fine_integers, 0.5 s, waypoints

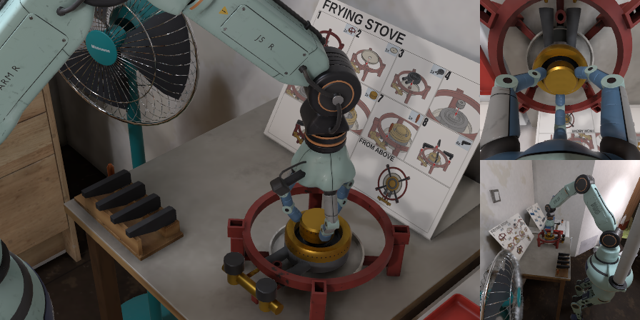R 492 -140 112, 0 1 -100, 25 97 1, 50, tips 0 -32 146, 30 17 146, -28 16 146. Base. Camera 4 -892 909, 34 72 -61, 90 -43 -1
49236,-13957,11211,3885,31155,164,4991,0,-3247,14635,2998,1686,14617,-2752,1633,14596,0,0,0

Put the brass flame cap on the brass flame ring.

49225,-13971,10795,3892,31121,124,3476,0,-1952,14233,1496,686,14017,-1418,865,14096,4,1,0
